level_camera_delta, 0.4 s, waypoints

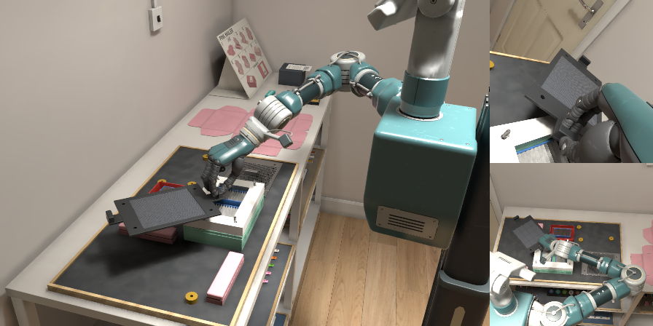R -51 600 969, -22 97 -11, -86 -25 -45, 7, tips 16 39 123, 23 61 125, 7 60 125, -10 43 56, -22 42 51. Base. Camera 743, 1 48 88, 100 -2 0

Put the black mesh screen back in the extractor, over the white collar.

R526501592498450501493t502515494i499490496m499490495r500499500l501499500 B500500500
